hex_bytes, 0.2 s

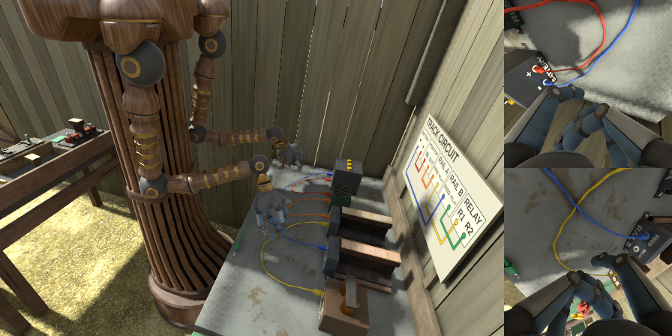R 129 762 683, 29 85 -45, 45 -53 -72, 0, tips 0 34 114, 22 0 179, 0 -8 139, -22 0 179. L 288 762 1185, 55 80 23, -74 59 -32, 0, tips 0 -35 114, 22 0 179, 0 8 138, -22 0 179. Base. Camera 860, 2 55 83, 100 -4 0

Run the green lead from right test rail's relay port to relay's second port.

6A774378183F703988FFF80080A80F80080080080080080080080080077394670579D6F0681FFF8007F4806800800800800800800800800800800800800
